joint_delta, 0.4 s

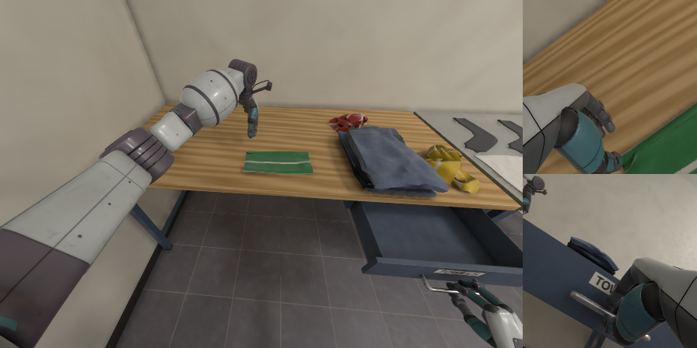R joints -26 38 25 109 32 31 14, 411 -572 697, 82 0 -57, 57 0 82, 2, tips 21 45 152, 29 67 154, 5 68 154. L joints 104 17 -56 56 54 -93 29, 936 112 887, -43 0 -90, -90 0 43, 35, tips 22 -31 153, 30 -86 154, 6 -86 154. Torso joints 373. Base. Head 5 45. Camera 237 6 1325, 70 6 -71, 9 -100 0

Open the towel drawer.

R483494507507496508499498t504526489i500483493m501492496 L499502500503500500501501t500500500i500500500m500500500 B500500500
